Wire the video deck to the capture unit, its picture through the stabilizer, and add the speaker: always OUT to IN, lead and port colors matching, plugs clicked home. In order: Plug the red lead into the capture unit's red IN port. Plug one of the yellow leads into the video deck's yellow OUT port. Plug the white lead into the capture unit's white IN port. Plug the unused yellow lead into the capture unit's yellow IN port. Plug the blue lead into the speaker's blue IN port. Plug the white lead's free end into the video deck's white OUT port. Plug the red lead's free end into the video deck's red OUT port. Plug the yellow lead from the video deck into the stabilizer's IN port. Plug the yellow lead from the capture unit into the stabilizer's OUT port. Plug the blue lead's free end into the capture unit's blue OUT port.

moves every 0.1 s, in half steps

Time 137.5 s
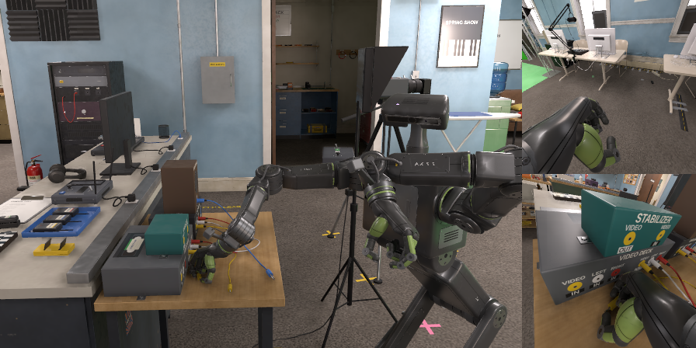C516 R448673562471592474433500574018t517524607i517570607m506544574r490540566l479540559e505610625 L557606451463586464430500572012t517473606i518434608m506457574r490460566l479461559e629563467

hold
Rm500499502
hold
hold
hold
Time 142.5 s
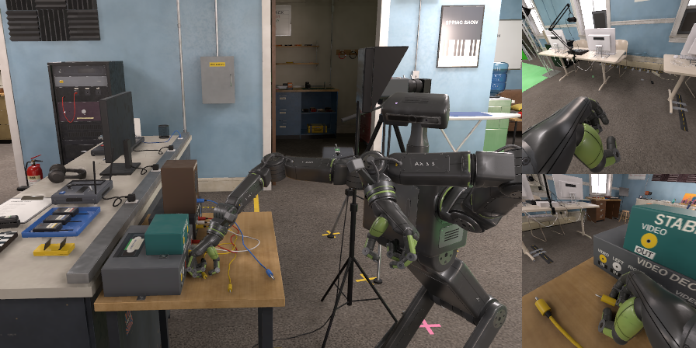C516 R454673568519587454407500462009t518532606i517566607m506544574r490540566l479540559e511607656 L557606451463586464430500572012t517473606i518434608m506457574r490460566l479461559e629563466

hold
Rt500504498i501493498m500500499r500500499
Rt501515492i503483492m500500497r500500497l500500498
Rt503524485i505476485m500500497
Rt503523485i505478486m500500497r500500497l501500497
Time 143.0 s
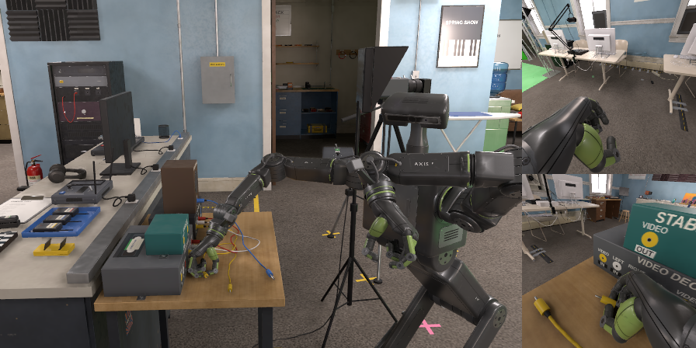C516 R454674568519587454407500462000t519538603i519559604m506544571r490540563l479540557e511607656 L557606451463586464430500572012t517473606i518434608m506457574r490460566l479461559e629563466

Rm500500497r500500497
Rm500500497l501501498
R502498501t503522485m500500497r500500497l500500498
R502490501m500500497l500500498
R504480501500502500500t503521484i505478486m500500497r500501497l500500498
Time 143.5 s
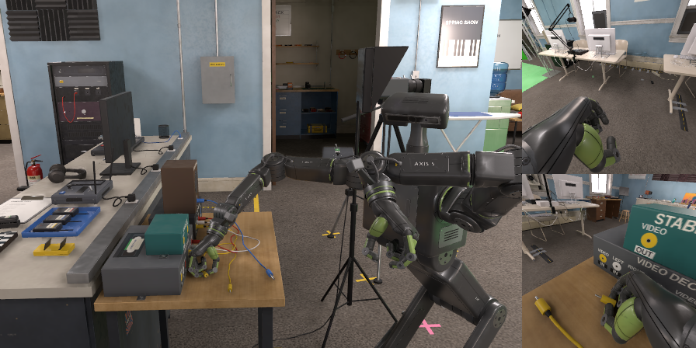C516 R454673568519587454407500462000t519539604i518560606m506544566r490540559l479540554e511607656 L557606451463586464430500572012t517473606i518434608m506457574r490460566l479461559e629563466

R513472500500510500500t503519486i505479487m500500497r500501497l500501498
R520472502500518500500t502515489i504483490m500500497l500501498e504466508
R524470504500528500500t501511493i503486493m500500497r500501497l500501498
R523470506500534500500t500508496i502490496m500501498l500501498
R521472507500536500500t500508495i502490495r500501499
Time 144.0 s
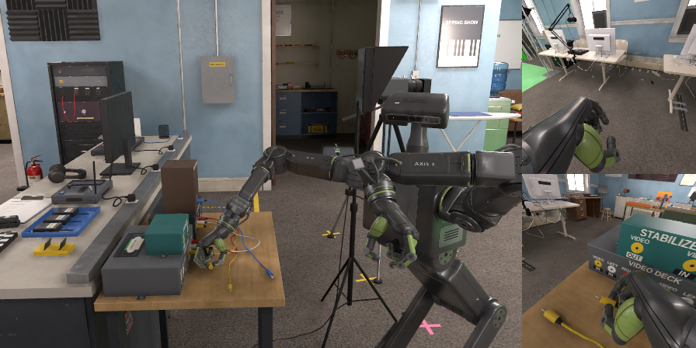C516 R458666569508587451401500484000t518538604i518560606m506544562r490541555l478542550e513601660 L557606451463586464430500572012t517473606i518434608m506457574r490460566l479461559e629562466

R518470508501538498500t501512493i503487493m500501500r500502500
R518472508501538498500t502515491i503485491
R518472510500536500500t502518488i501482488m500500501l500500501
R517472514500536500500t503519487i500482488
R514470515500536500500t503515491i501485491r499501499l500501500e497482489
